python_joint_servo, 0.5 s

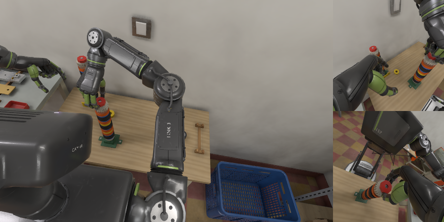R joints 105 -2 -90 61 140 -105 -98, 389 69 333, 0 -1 -100, -98 19 0, 34, tips 14 21 124, 24 71 125, 6 69 125, -10 41 65, -21 39 58. L joints 63 73 -40 108 107 -72 23, 437 261 337, -17 -47 -87, -94 34 0, 48, tips 15 -4 125, 15 -90 126, 6 -43 74, -10 -41 66, -22 -39 59. Torso joints 372. Base. Camera -17 -174 868, 61 -3 -79, 11 -99 13
right.servo_j([1.830, -0.028, -1.573, 1.072, 2.444, -1.826, -1.714])
right.gripper.move(0.034)
right.move_thumb(0.014, 0.021, 0.124)
right.move_index(0.024, 0.071, 0.125)
right.move_middle(0.006, 0.069, 0.125)
right.move_ring(-0.010, 0.041, 0.065)
right.move_little(-0.021, 0.039, 0.058)
left.servo_j([1.097, 1.282, -0.696, 1.893, 1.861, -1.252, 0.396])
left.gripper.move(0.048)
left.move_thumb(0.015, -0.004, 0.125)
left.move_index(0.015, -0.090, 0.126)
left.move_middle(0.006, -0.043, 0.074)
left.move_ring(-0.010, -0.041, 0.066)
left.move_little(-0.022, -0.039, 0.059)
torso.move(0.372)
base.move(0.000, 0.000, 0.000)

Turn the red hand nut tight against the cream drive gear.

right.servo_j([1.965, 0.307, -1.709, 1.574, 2.406, -1.083, -0.827])
right.gripper.move(0.018)
right.move_thumb(0.017, 0.033, 0.122)
right.move_index(0.023, 0.064, 0.124)
right.move_middle(0.006, 0.063, 0.123)
right.move_ring(-0.010, 0.041, 0.059)
right.move_little(-0.021, 0.040, 0.054)
left.servo_j([1.096, 1.285, -0.695, 1.893, 1.863, -1.252, 0.395])
left.gripper.move(0.047)
left.move_middle(0.006, -0.044, 0.073)
left.move_little(-0.021, -0.040, 0.059)
